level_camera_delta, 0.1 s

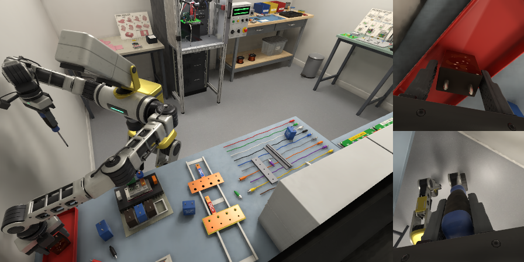R -597 509 587, 0 100 0, -90 0 43, 29. L -499 755 213, 0 100 0, 60 0 80, 60. Base. Camera 807, 0 69 72, 100 0 0

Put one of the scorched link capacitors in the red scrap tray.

R500500500500500500471 L500497500 B500500500
